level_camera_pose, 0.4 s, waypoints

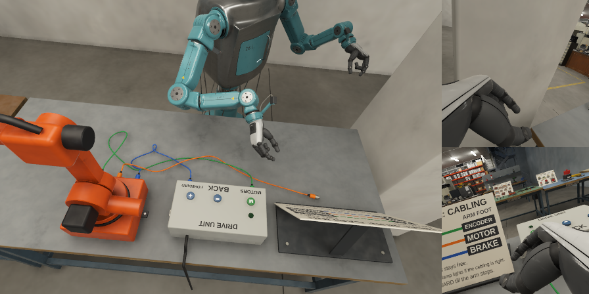R 239 713 487, 72 54 -42, -50 0 -86, 16, tips 15 25 124, 15 69 126, 6 43 74. L 680 679 945, -22 58 -79, -97 0 26, 17, tips 15 -25 125, 16 -69 126, 6 -44 74. Base. Camera 886, 5 81 58, 100 -6 0
R560678372572554458450500414016t500500500i500500500m500500500 L670670486478558421403500526017t500500500i500500500m500500500 B500500500

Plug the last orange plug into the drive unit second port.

L670670486478558421404500526016 B502496613
